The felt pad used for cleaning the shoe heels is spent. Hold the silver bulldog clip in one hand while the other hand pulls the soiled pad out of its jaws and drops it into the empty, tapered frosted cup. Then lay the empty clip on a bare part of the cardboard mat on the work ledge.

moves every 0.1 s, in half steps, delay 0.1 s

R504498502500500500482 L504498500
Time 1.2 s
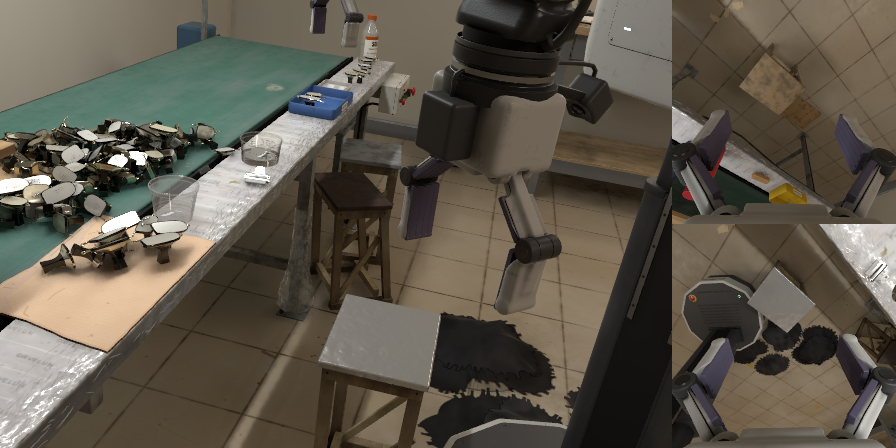C525 R503553544500600500449500586096e541473608 L528556355500600500551500414096e588461390

R502502504500506500500
R496508510500514498500
R491518516500522498500
R487524521498530498500
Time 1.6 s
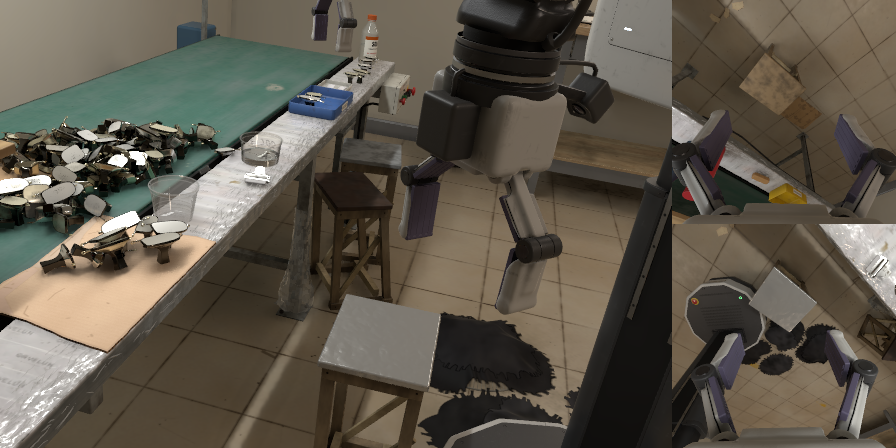C525 R502554545501600500455500589078e541475609 L528555355500600500551500414096e588461390

R485528523498536496500
R483530527500538496500
R483532529500540496500
R483532527500540496500
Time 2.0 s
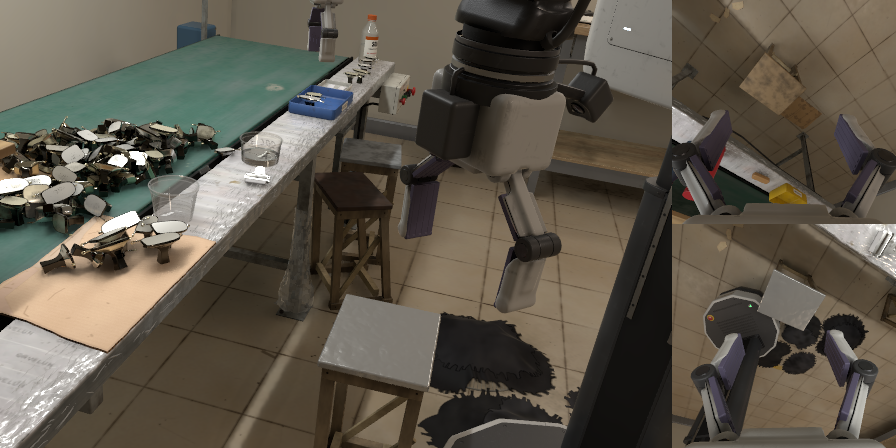C525 R498561550504600498477502597078e541484612 L528555355500600500551500414096e588461390

R483530529500540498500
R483530531502538498500
R483532531500540498500
R485532533502540498500
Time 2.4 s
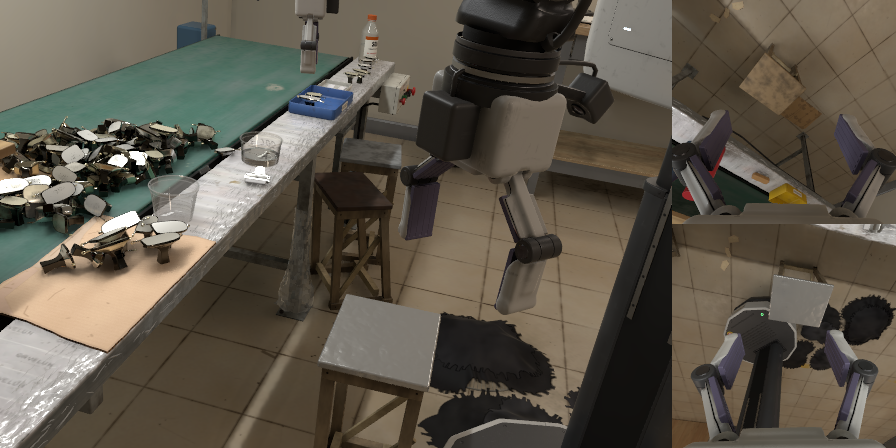C525 R494568555506600497505503600078e541494614 L528555355500600500551500414096e588461390

R485532533502540498500
R483530535502540498500
R483530535502540498500
R483530535502540500500
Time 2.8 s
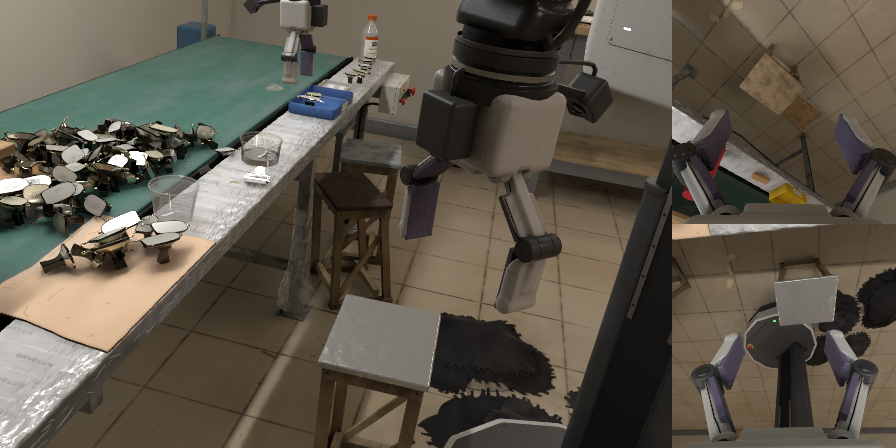C525 R489575561507600495532502595078e542499615 L528555355500600500551500414096e588461390

R485530537502540500500
R486532539502540500500
R486530541502540500500
R484530541504540502500
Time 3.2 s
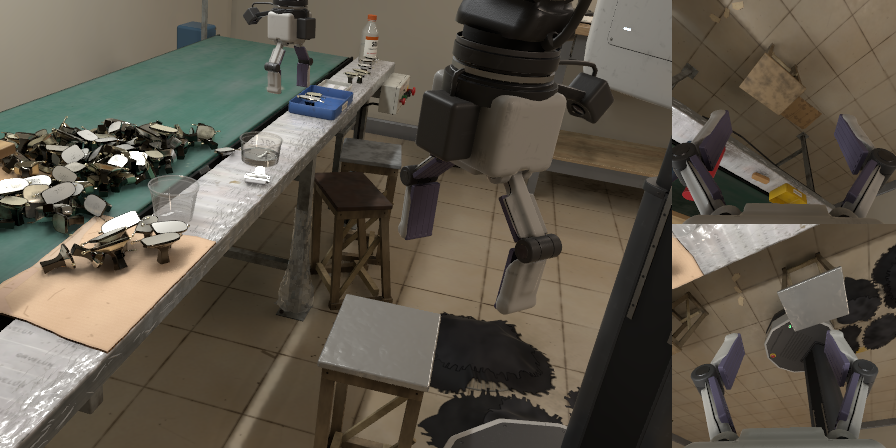C525 R485582568507600494557501582078e542502615 L528555355500600500551500414096e588461390

R484528539504540502500
R484528541504538500500
R484528541502540500500
R484528543504540502500
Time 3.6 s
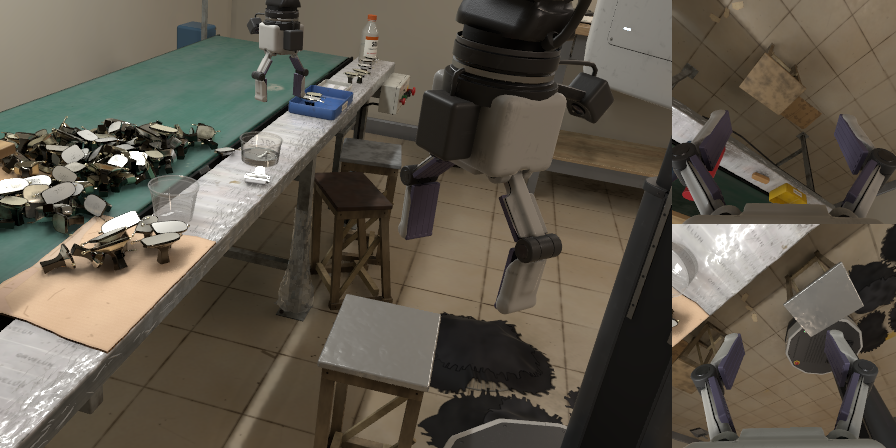C525 R481588576506600495577499563078e539497613 L528555355500600500551500414096e588461390

R486528545504540502500
R486528545504540502500
R484528545504540504500
R484526547504538504500
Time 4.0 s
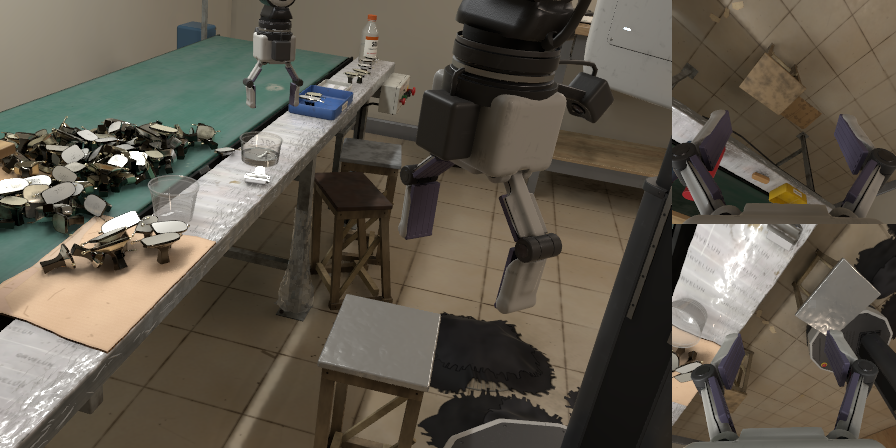C525 R477595584504600496592498539078e535494609 L528555355500600500551500414096e588461390

R486526549504538504500
R486526549506540504500
R486524547506538504500
R488522541504534502500
